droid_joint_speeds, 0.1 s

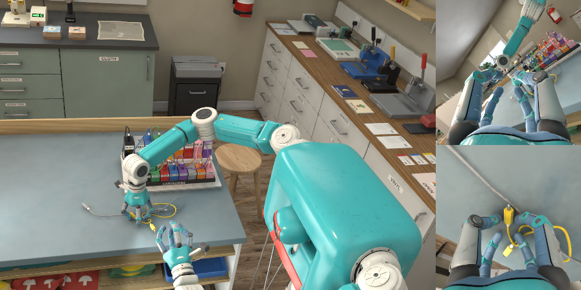R joints 56 62 -68 80 88 -73 -151, 491 -378 14, -4 9 -100, -100 2 4, 35, tips 0 -24 123, 23 0 123, 0 24 123, -24 0 123. L joints 60 20 -83 81 -133 -33 -74, 419 -150 183, 8 -96 26, -100 -8 1, 30, tips 0 22 123, 22 0 123, 0 -22 123, -22 0 123. Torso joints 512. Base. Camera 623 744 1123, -27 -78 -56, -96 24 12

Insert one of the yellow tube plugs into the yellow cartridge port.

[-0.04, 0.04, 0.07, -0.05, 0.07, 0.06, 0.14, 0.74, 0.000, 0.026, 0.000, -0.025, 0.000, 0.000, 0.000, -0.026, -0.003, 0.025, 0.000, 0.000, 0.00, 0.00, 0.00, 0.00, 0.00, 0.00, 0.00, 0.76, 0.000, 0.000, 0.000, 0.000, 0.000, 0.000, 0.000, 0.000, 0.000, 0.000, 0.000, 0.000, 0.000, 0.000, 0.000, 0.00]
